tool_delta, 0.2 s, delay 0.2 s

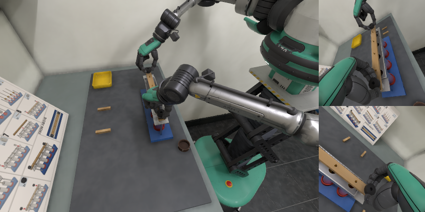R -53 394 632, -1 100 0, -95 -1 -30, 22, tips 14 28 124, 24 64 125, 6 66 125, -10 43 56, -22 42 51. L 4 392 359, 0 100 0, 51 0 -86, 22, tips 17 -28 124, 23 -65 125, 6 -65 124, -10 -43 56, -22 -42 51. Base. Camera 551, 0 71 70, 100 0 0

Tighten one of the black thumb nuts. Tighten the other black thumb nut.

R500500499500500540485t506517495i499492497m500492497r500499500l501500500 L501498499500500540485t495483494i499507498m500505498r500501500l501501500 B500500500
